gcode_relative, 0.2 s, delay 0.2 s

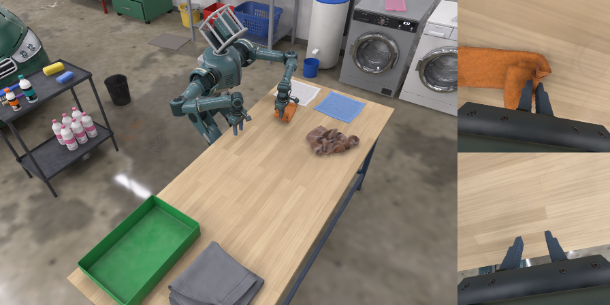R 387 -343 144, 1 0 -100, 0 -100 0, 42. L 459 22 39, -1 2 -100, 4 -100 -2, 8. Base. Camera 1217 -1493 1350, -45 57 -69, 81 58 -4

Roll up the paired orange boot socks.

T2 G91 G1 X-0.1 Y6.6 Z7.0 A-5.9 B-0.6 C-0.1 S7.4
